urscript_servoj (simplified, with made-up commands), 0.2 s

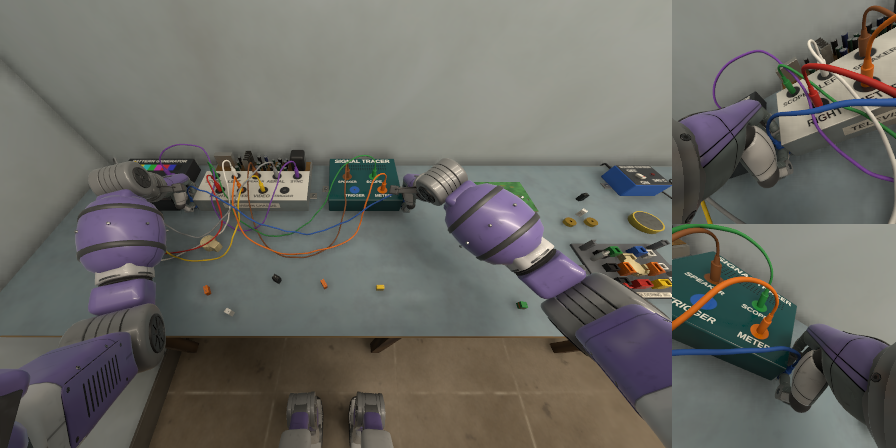R joints 57 36 -43 95 21 -70 48, 569 -196 824, 1 2 -100, 99 -13 1, 1, tips 17 35 106, 18 57 108, 7 45 63, -10 43 55. L joints 46 21 15 80 19 -71 -6, 568 410 824, 1 -2 -100, -98 -20 0, 0, tips 17 -36 106, 19 -58 108, 6 -45 63, -10 -43 56. Torso joints 450. Base. Head 0 55. Camera 151 0 1324, 57 0 -82, 0 -100 0
right: servoj([0.9869, 0.6213, -0.7500, 1.6562, 0.3609, -1.2216, 0.8408])
right: rq_move(252)
right: set_thumb([0.017, 0.035, 0.106])
right: set_index([0.018, 0.057, 0.108])
right: set_middle([0.007, 0.045, 0.063])
right: set_ring([-0.010, 0.043, 0.055])
left: servoj([0.8032, 0.3730, 0.2578, 1.4035, 0.3337, -1.2330, -0.1064])
left: rq_move(254)
left: set_thumb([0.017, -0.036, 0.106])
left: set_index([0.019, -0.058, 0.108])
left: set_middle([0.006, -0.045, 0.063])
left: set_ring([-0.010, -0.043, 0.056])
set_torso([0.450])
set_base([0.000, 0.000, 0.0000])
set_head([0.0014, 0.9598])

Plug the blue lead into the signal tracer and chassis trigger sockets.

right: servoj([0.9873, 0.6185, -0.7530, 1.6589, 0.3602, -1.2239, 0.8417])
right: rq_move(254)
right: set_thumb([0.020, 0.044, 0.102])
right: set_index([0.020, 0.048, 0.103])
left: servoj([0.8030, 0.3709, 0.2545, 1.4067, 0.3325, -1.2364, -0.1038])
left: rq_move(255)
left: set_thumb([0.019, -0.045, 0.102])
left: set_index([0.020, -0.048, 0.103])
left: set_ring([-0.010, -0.043, 0.055])
